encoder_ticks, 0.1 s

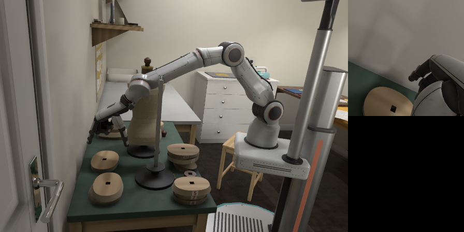R joints -27 38 79 -30 34 22, 751 328 117, 0 -2 -100, 98 19 -1, 99, tips 21 -16 175, 21 148 176, 9 62 105, -14 57 94, -30 55 84. Torso joints 445. Base. Camera 289 1287 608, 17 -93 -32, -98 -21 8
1742,2480,2945,1704,2438,2302,99,21,-16,175,21,148,176,9,62,105,-14,57,94,-30,55,84,445,0,0,2048

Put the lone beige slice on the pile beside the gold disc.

1751,2522,2955,1647,2378,2424,99,21,-16,175,21,148,176,9,62,105,-14,57,94,-30,56,83,445,0,0,2048
